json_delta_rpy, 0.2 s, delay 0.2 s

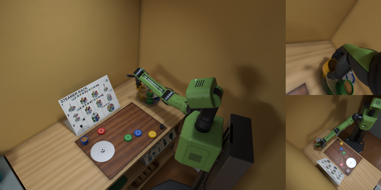R 549 -599 170, 0 0 -100, 17 -99 0, 45, tips 15 16 124, 24 75 125, 6 76 126, -10 42 56. Base. Camera 151 613 1259, 20 -70 -69, -95 -32 4

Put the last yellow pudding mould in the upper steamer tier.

{"arm": {"position": {"x": -4.2, "y": -4.6, "z": -15.8}, "rotation": {"roll": 0.0, "pitch": 0.0, "yaw": -0.8}, "grip": 0.32}}
